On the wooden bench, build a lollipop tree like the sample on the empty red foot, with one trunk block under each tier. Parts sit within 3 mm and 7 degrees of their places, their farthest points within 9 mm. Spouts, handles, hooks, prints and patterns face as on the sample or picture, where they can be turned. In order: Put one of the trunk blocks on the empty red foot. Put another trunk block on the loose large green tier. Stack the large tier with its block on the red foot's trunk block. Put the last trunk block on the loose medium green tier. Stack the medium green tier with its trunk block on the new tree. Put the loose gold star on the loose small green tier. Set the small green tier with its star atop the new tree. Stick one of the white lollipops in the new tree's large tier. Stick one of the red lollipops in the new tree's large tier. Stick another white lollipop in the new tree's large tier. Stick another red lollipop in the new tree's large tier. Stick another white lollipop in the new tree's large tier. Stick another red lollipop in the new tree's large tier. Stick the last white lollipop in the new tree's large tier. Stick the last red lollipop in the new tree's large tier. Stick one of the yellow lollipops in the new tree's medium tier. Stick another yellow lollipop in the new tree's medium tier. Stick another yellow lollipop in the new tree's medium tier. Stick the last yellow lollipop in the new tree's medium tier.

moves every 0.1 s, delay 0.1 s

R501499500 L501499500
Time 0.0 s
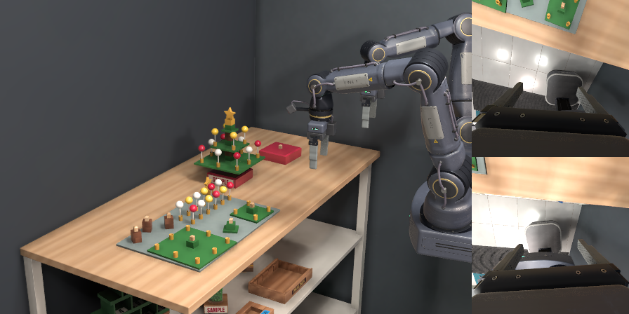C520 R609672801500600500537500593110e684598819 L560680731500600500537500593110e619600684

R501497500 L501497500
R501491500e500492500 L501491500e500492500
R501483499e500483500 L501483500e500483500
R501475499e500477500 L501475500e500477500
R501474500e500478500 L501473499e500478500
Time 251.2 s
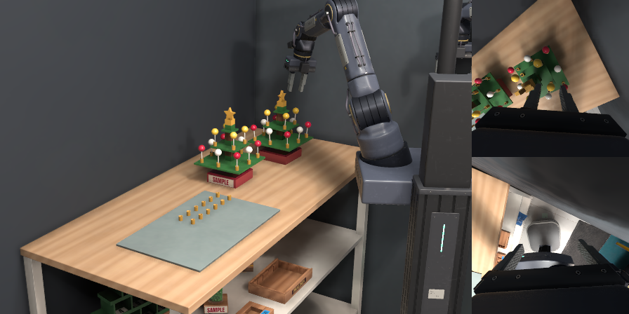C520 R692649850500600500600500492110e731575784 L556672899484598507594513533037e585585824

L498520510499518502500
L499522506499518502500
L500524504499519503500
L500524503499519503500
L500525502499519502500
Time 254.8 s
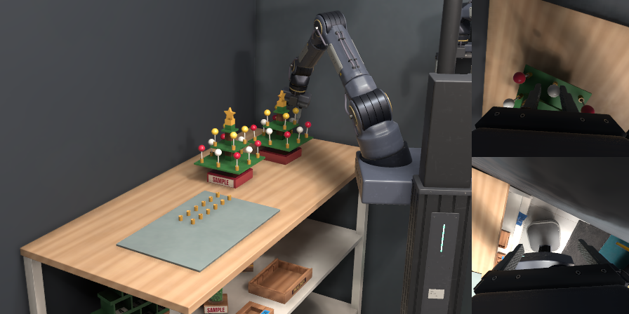C520 R692649850500600500600500492110e731575784 L553706906483598513593520470037e579599840

hold
L500499499
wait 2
L502499498500500500505
L503498498
L502491498
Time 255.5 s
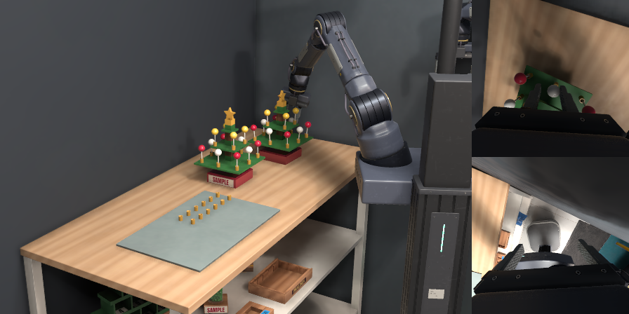C520 R692649850500600500600500492110e731575784 L553706907484598513593520470037e579599840

L501483499
L501475499498503497500
L502470498496507493500
L500469497494510490500
L500470497494511488500
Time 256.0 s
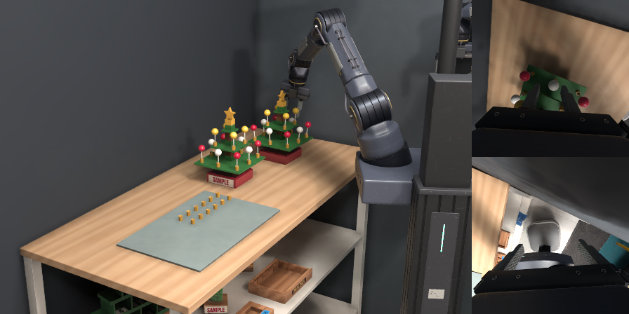C520 R692649850500600500600500492110e731575784 L553698906486598511593517467042e577596836

L497473497493512487500
L494474497493512487500
L488479496493512488500
L483485495494512488500
L478493494493512488500
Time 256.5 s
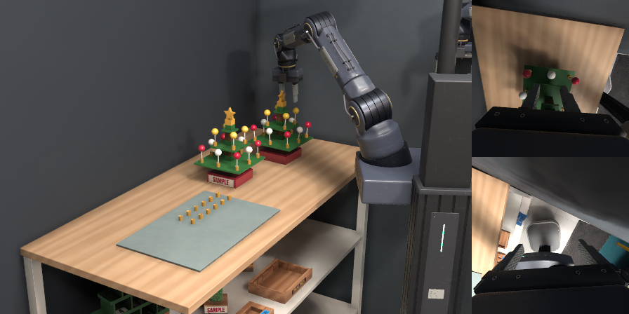C520 R692649850500600500600500491110e731575784 L552684905509600500585493449042e569601835

L477499494494511489500
L482505495496507492500
L490508496498503496500
L496505498499501499500
L499501498
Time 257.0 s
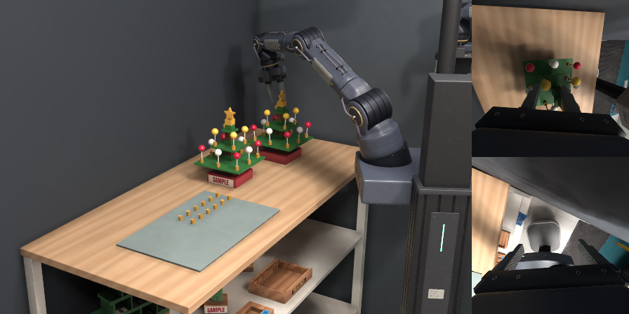C520 R692649850500600500600500491110e731575784 L541684903525596488572473436042e561614841

hold
hold
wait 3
L502499499
hold
hold
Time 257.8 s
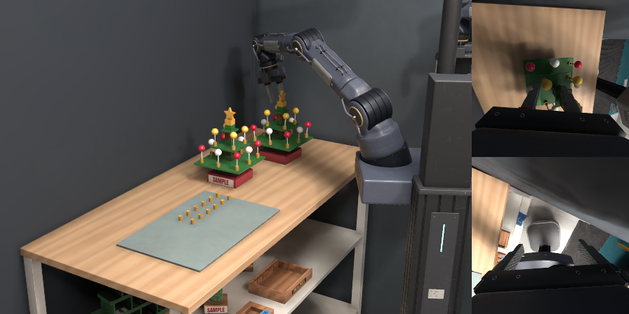C520 R692649850500600500600500492110e731575784 L541684903525596487572472436042e561615842

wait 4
L503506498
L504513497
L504516497
L502514498
L502508498
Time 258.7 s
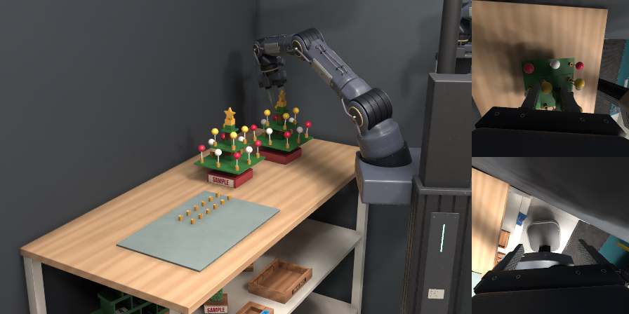C520 R692649850500600500600500491110e731575784 L542688903525596487572472436042e561615842

L502502497
L503498497
hold
L502498498
L502499498
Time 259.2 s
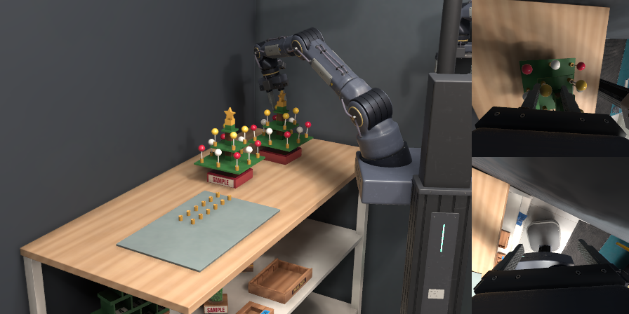C520 R692649850500600500600500492110e731575784 L543691902525596487572472436042e561614841

L503499498
hold
L502498498
hold
hold
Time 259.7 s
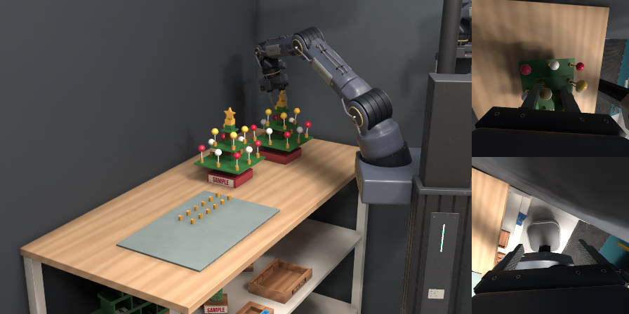C520 R692649850500600500600500491110e731575784 L543691902525596487572472436042e561614841

hold
L499500500500500500503
L499499500
L499492500
L499483499500499500500
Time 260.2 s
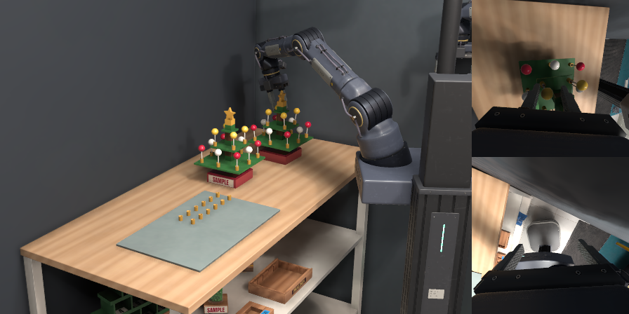C520 R692649850500600500600500492110e731575784 L543691902525596487572472436042e561614841

L496478498500494501500
L491479497500489502491
L487486497500485502500
L484494496500482502500
L484500496500481502500
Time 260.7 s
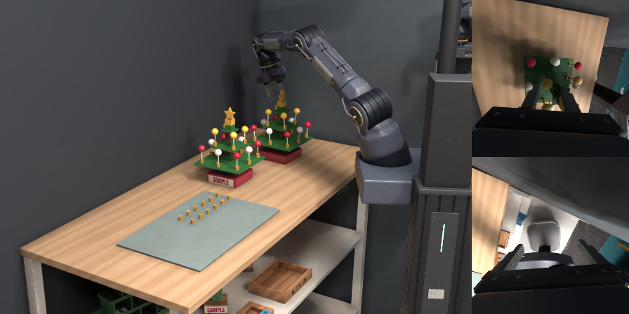C520 R692649850500600500600500492110e731575784 L540683902525596489578474444043e561611839

L484503496500481502500
L484504496500481502500
L484504496500482503500
L485504495500482503500
L485505495500481502500
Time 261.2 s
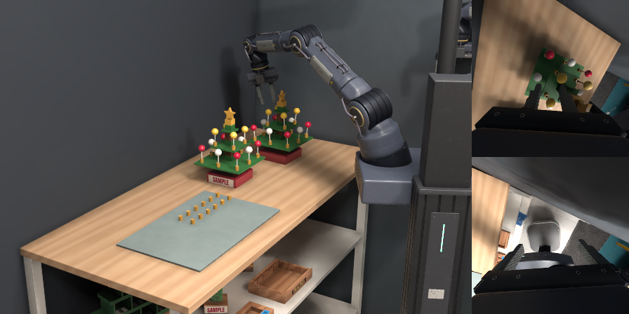C520 R692649850500600500600500491110e731575784 L531684900523597498594477476036e558611836

L485505494501481502500
L486505494500482503500
L486505492500481503500
L487505491500481502500
L488505489500481502500
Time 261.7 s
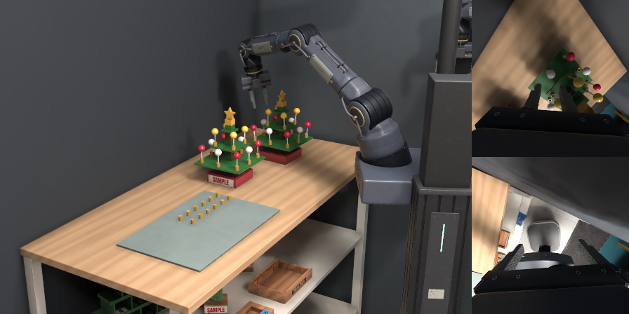C520 R692649850500600500600500492110e731575784 L523687898519598505598481508036e557609834

L490505487500482503500
L493504486500482503500
L495503484500481502500
L497505484500481502500
L497507484500481503500
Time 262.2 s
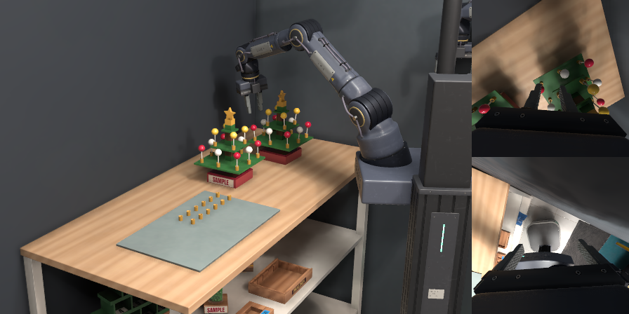C520 R692649850500600500600500492110e731575784 L518690892512599510590485540036e558604829

L498509485500482503500
L499512487500483502500
L500514491500488501500
L500514494500493501500
hold
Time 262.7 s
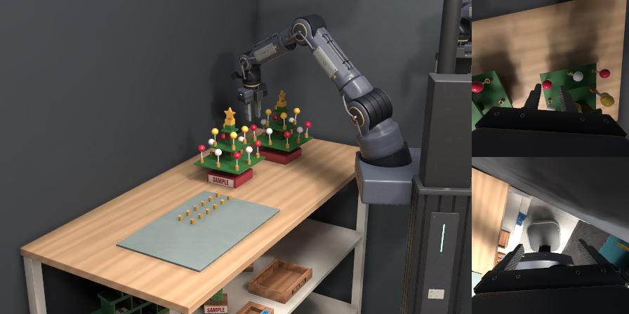C520 R692649850500600500600500491110e731575784 L516696885505599513575488565036e560600827

L501502499
L501499499
hold
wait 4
L503507499
L504515499
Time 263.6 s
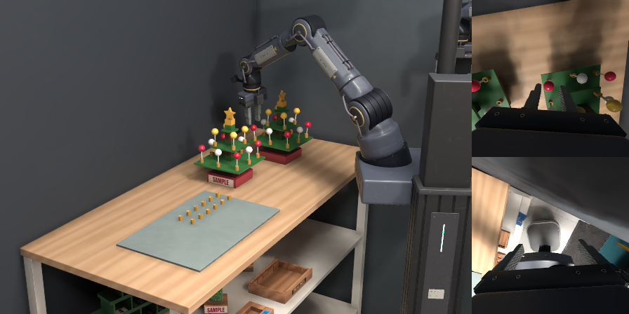C520 R692649850500600500600500492110e731575784 L516699885504599513574488567036e560601827

L504517499500499500500
L502514500
L502507500
L502502500
L502499500
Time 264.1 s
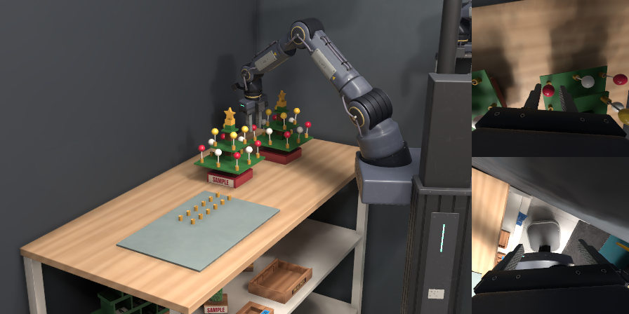C520 R692649850500600500600500492110e731575784 L517706885504599513573488567036e559603829

L502499501
L502498501
hold
L502498500
L502499500
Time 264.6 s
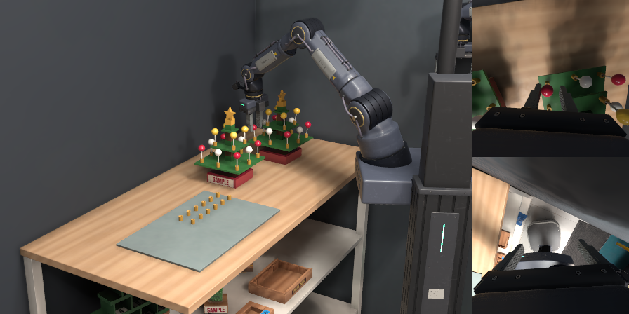C520 R692649850500600500600500492110e731575784 L518705886504599513573488567036e559603830

L502499501
hold
L502499500
hold
hold
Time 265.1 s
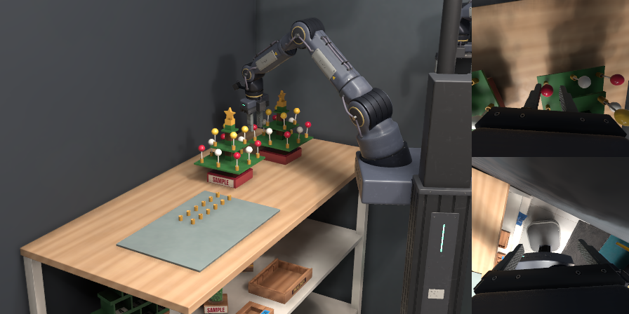C520 R692649850500600500600500492110e731575784 L518706886504599513573488567036e559603830

hold
L499499498500500500504
L498498497
L499490497
L501480499
L502469501500495501500
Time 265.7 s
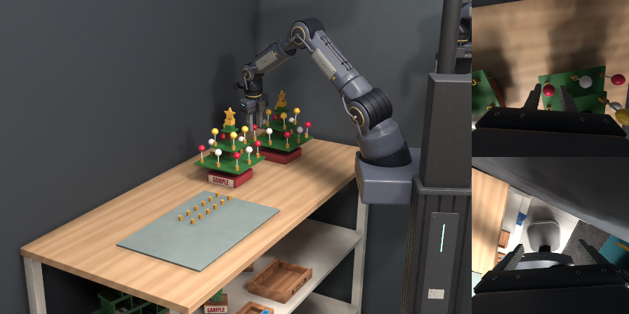C520 R692649850500600500600500492110e731575784 L518705886504599513573488567040e559603830

L503462503500489501493
L506463506499484500500
L509469508498482500500
L512476512498481501500
L514480515498481501500
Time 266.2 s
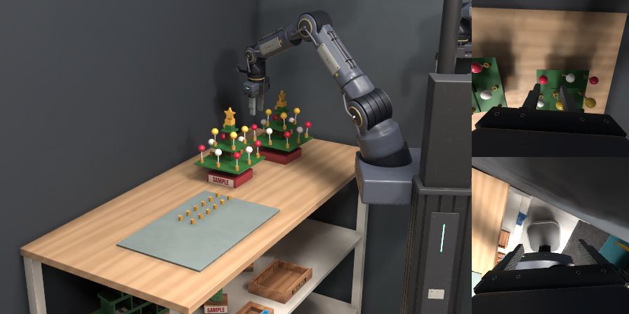C520 R692649850500600500600500491110e731575784 L520688888501599512558490581039e565596827

L516485518498481501500
L517489519499481501500
L519493520499480500500
L520495520499480500500
L521496519498481501500
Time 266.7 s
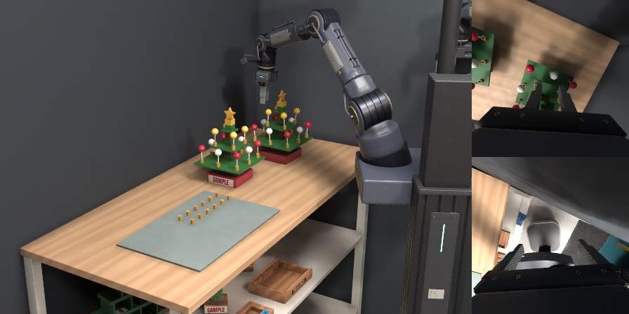C520 R692649850500600500600500492110e731575784 L528681898496600509528493596033e573596833

L522496518498481501500
L524496516498481501500
L525496513499481501500
L527496509499481501500
L528497504499481500500
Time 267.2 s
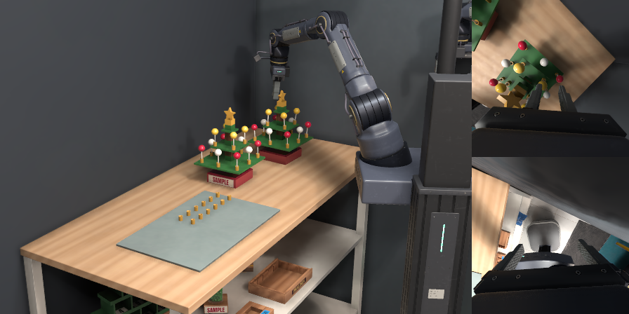C520 R692649850500600500600500492110e731575784 L539680907493600503494496600033e581598840

L527503499498481500500
L524510496498481500500
L519519496498480501500
L514525497499480501500
L508530498499482501500
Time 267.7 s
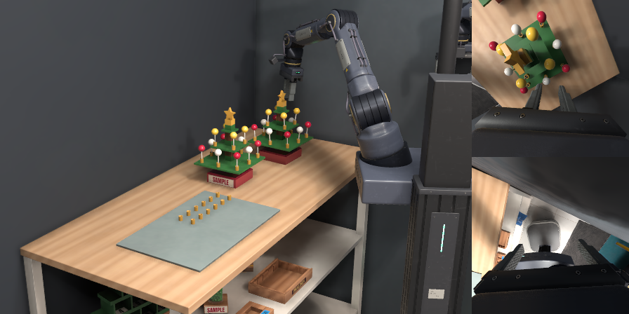C520 R692649850500600500600500492110e731575784 L552683907492600498461499592033e590598843

L505532498499484500500
L502526498499490500500
L501519498500495500500
L500509499
L501503499500500500500
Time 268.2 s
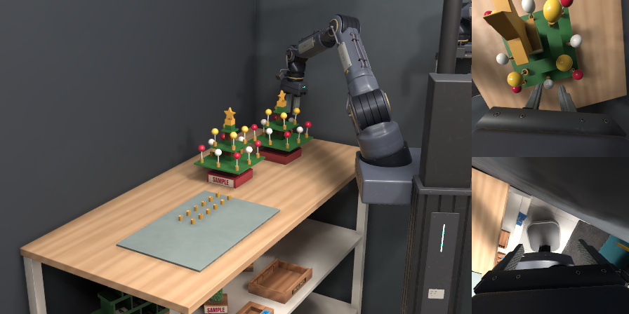C520 R692649850500600500600500491110e731575784 L554697907492599494441500581033e592604848

hold
hold
hold
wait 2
L501507496
L502515495
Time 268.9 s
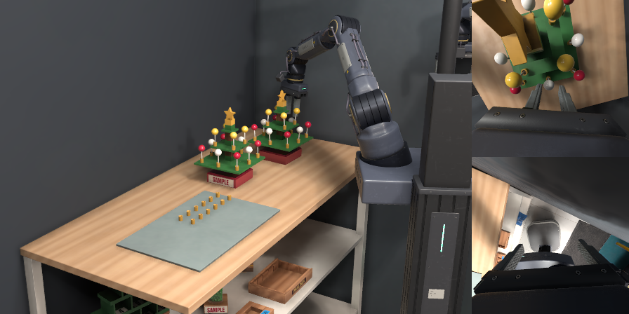C520 R692649850500600500600500491110e731575784 L554698907492599494441500581033e592604849

L502518495
L501515497
L501508498
L501503498
L502499498
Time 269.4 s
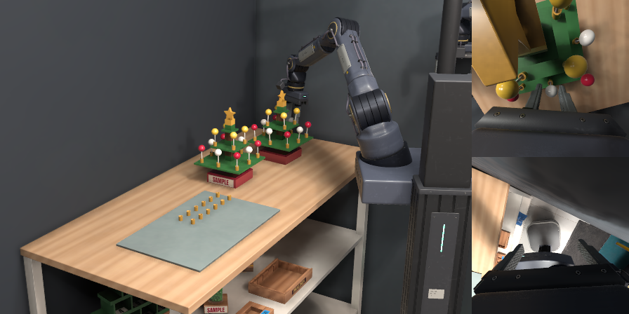C520 R692649850500600500600500492110e731575784 L555706905492599494441500581033e592607850

L502499497
hold
L501499498
L502499498
hold
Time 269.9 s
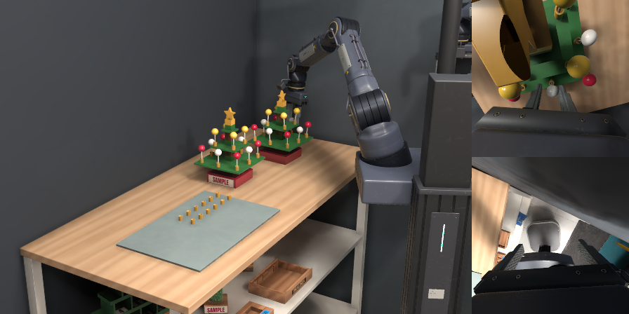C520 R692649850500600500600500492110e731575784 L555706905492599494441500581033e592606850

hold
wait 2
L500499500500500500504
L499497501
L499491501
L500482500
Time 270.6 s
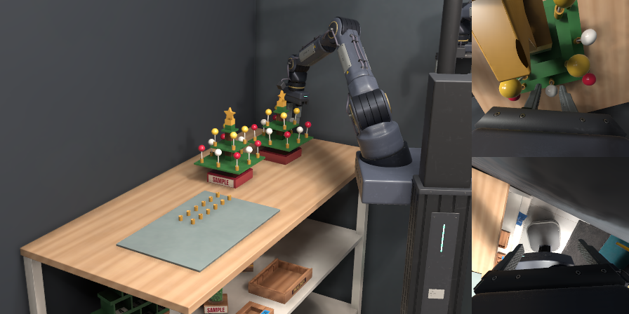C520 R692649850500600500600500491110e731575784 L555705905492599494441500581037e592606850

L504467500
L509455502
L516454504
L521459506500500500540
L517472505500500500540e512493496
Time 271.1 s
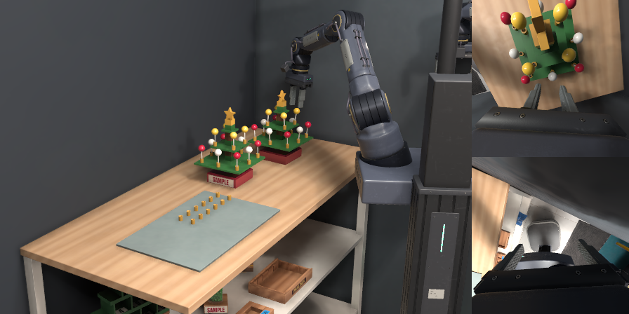C520 R692649850500600500600500491110e731575784 L560687906492600494441500581037e595599845

L511482503500500500540
L505492500500500500540
L502497499500499500540
L500499499500499500533
L500499499500500500500
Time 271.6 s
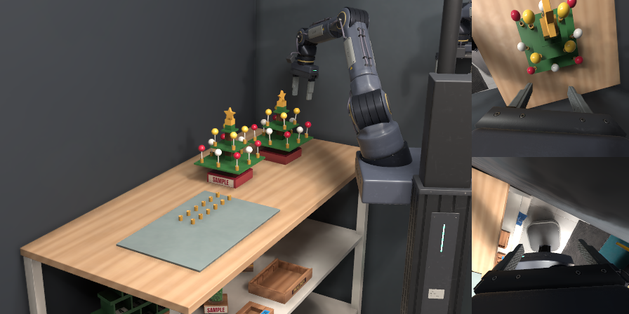C520 R692649850500600500600500492110e731575784 L564681908492599494440500580079e598597843

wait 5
L500500499
hold
hold
hold
L499498495500505500460
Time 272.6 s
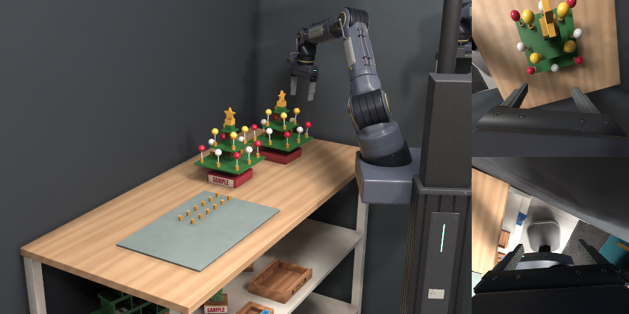C520 R692649850500600500600500491110e731575784 L563681908492599494440500580090e598597843

L497498492500511500460
L497497490500515501460
L497498490500518501500
L498498491500519501460
L497498492500520501464
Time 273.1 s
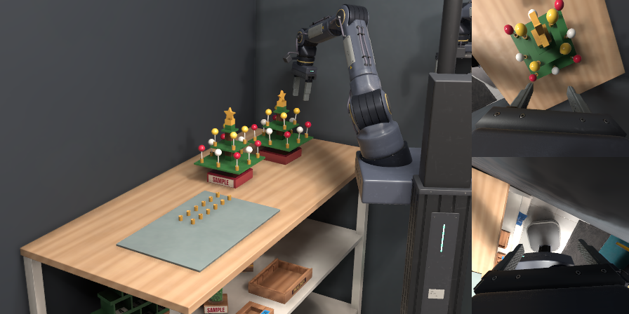C520 R692649850500600500600500492110e731575784 L562680904490599496460499592062e597594840

L498498492500519501500
L498498491500519500500
L498498491500519500500
L497498491500519501500
L497498492501519501500
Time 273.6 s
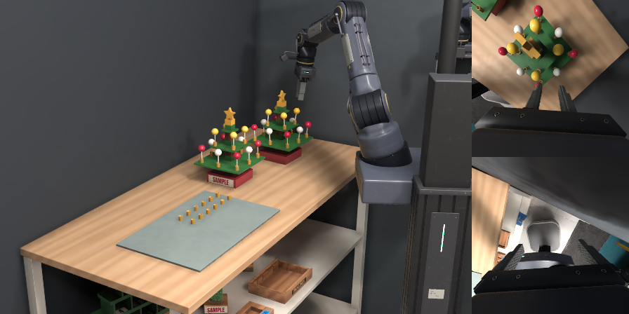C520 R692649850500600500600500491110e731575784 L561680901488599500490499600033e594589834

L498498492500519501500
L497498491500519501500
L498498491500519501500
L498499491500518501500
L498499492500519501500
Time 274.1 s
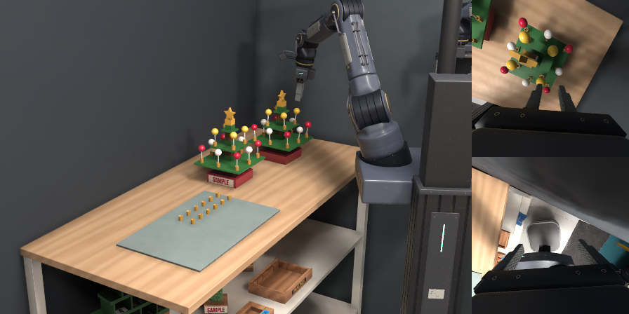C520 R692649850500600500600500491110e731575784 L559679897487599505528499596033e591586828

L498500492500519500500
L498500492500519500500
L498502492500519501500
L498503492501518501500
L499505493501519501500
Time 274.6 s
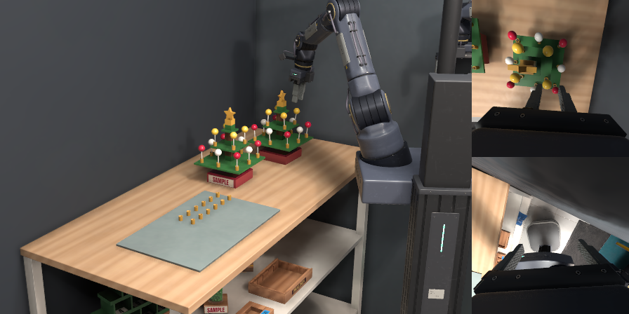C520 R692649850500600500600500492110e731575784 L558680893488599509558500581033e586584823

L499505494500519501500
L500508495500515501500
L499509496500510500500
hold
L500501499
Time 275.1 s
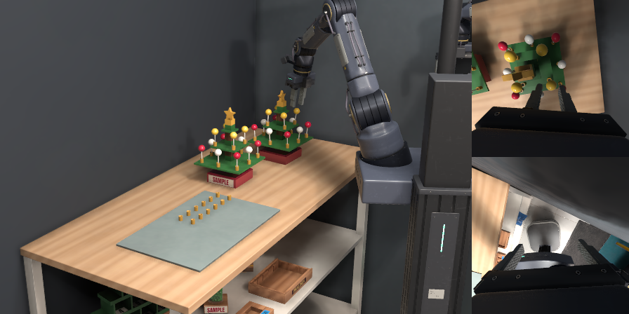C520 R692649850500600500600500491110e731575784 L557684891490599512577500564033e583583821

hold
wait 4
L502508499
L502515499
L502518499
L501514498
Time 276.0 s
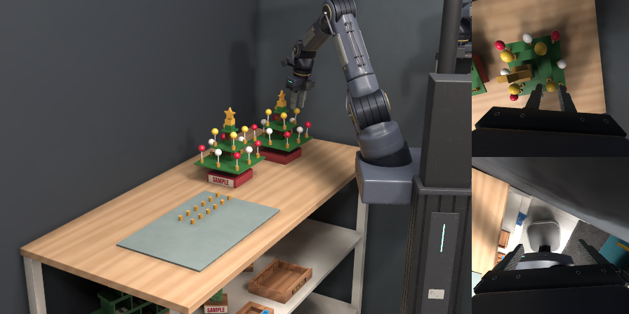C520 R692649850500600500600500492110e731575784 L558687891490599512577500564033e583584823

L500508498
L499503498
L499500498
L499499498
L499499498
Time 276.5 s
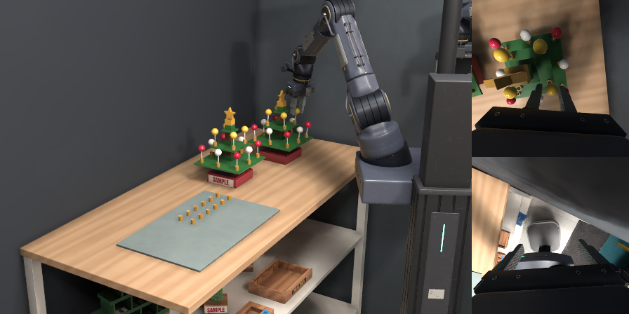C520 R692649850500600500600500492110e731575784 L557692891490599512577500564033e583586825

L499499498
hold
L500499498
L499499497
hold
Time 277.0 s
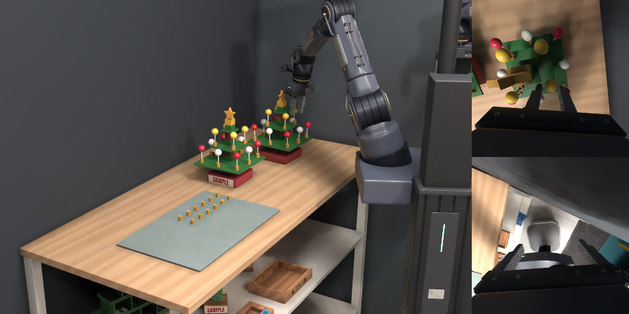C520 R692649850500600500600500491110e731575784 L557692890490599512577500564033e582585824

hold
hold
hold
L502499500500501501504
L503498500
L502491500500500500500
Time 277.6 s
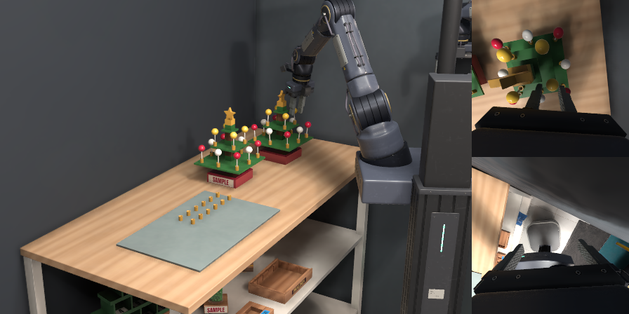C520 R692649850500600500600500492110e731575784 L557691890490599512577500563033e582585824

L500483499500498500500
L499480496501493500500
L500483493501487499500
L500488490501483499500
L499492490501481499500
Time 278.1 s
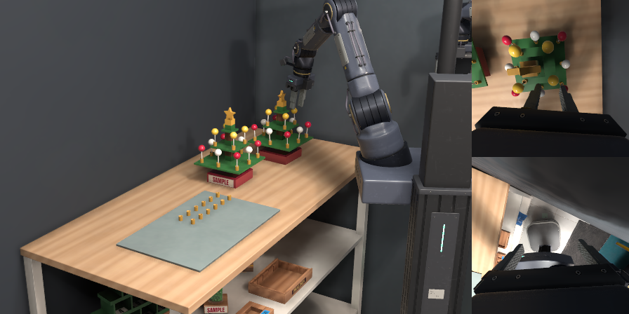C520 R692649850500600500600500492110e731575784 L557684888489599512569499572037e584583820

L499495489501480499500
L499496489501481499500
L498497488501481500500
L498497488502481500500
L499498488502481499500
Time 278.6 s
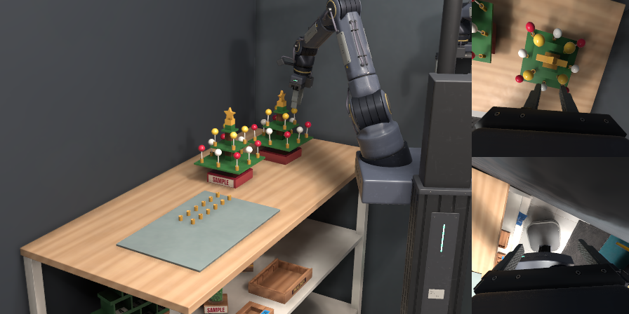C520 R692649850500600500600500491110e731575784 L556682883486599509540497591037e586581817

L499498488501480499500
L499498489501480499500
L499498489501480500500
L499498488501481499500
L499499488501481499500
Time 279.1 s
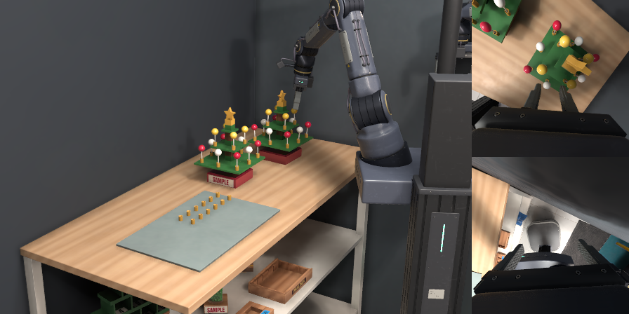C520 R692649850500600500600500491110e731575784 L555682878485599507506494600037e588579814

L499499488502481499500
L499500489501481500500
L499500488501481500500
L500502488501481499500
L499502489502481499500
